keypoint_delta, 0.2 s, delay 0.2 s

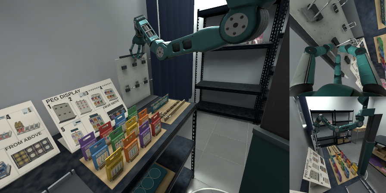R -67 81 1012, -28 93 22, -17 18 -97, 24, tips 0 -23 153, 11 6 149, -22 13 153. Base. Camera 462, -4 37 93, 99 11 0

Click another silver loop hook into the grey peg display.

R496509503497502487501497516t500506498i500500500m508495497 B500500500
